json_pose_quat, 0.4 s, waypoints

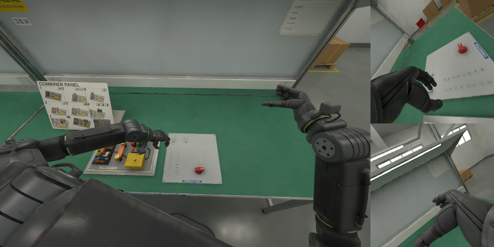R 539 -108 1281, 42 87 -26, 91 -41 9, 81, tips 13 -10 103, 18 89 104, 3 90 105, -11 90 102, -24 88 86. L 396 263 959, 1 3 -100, -74 67 2, 30, tips 13 -18 105, 20 -60 105, 5 -61 105, -8 -34 56, -18 -33 50. Base. Camera 124 29 1547, 59 23 -77, 37 -93 0
{"right": {"position": [0.539, -0.108, 1.281], "rotation": [0.298, -0.650, -0.453, -0.532], "gripper": 0.081, "thumb": [0.013, -0.010, 0.103], "index": [0.018, 0.089, 0.104], "middle": [0.003, 0.090, 0.105], "ring": [-0.011, 0.090, 0.102], "little": [-0.024, 0.088, 0.086]}, "left": {"position": [0.396, 0.263, 0.959], "rotation": [0.010, -0.404, 0.915, 0.013], "gripper": 0.030, "thumb": [0.013, -0.018, 0.105], "index": [0.020, -0.060, 0.105], "middle": [0.005, -0.061, 0.105], "ring": [-0.008, -0.034, 0.056], "little": [-0.018, -0.033, 0.050]}, "base": [0.000, 0.000, 0.000]}

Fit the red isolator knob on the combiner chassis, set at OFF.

{"right": {"rotation": [0.298, -0.650, -0.452, -0.533]}, "left": {"position": [0.393, 0.217, 0.960], "rotation": [0.016, -0.178, 0.983, 0.032], "gripper": 0.031, "thumb": [0.013, -0.019, 0.105], "index": [0.020, -0.060, 0.106], "middle": [0.005, -0.060, 0.105], "little": [-0.017, -0.032, 0.049]}}
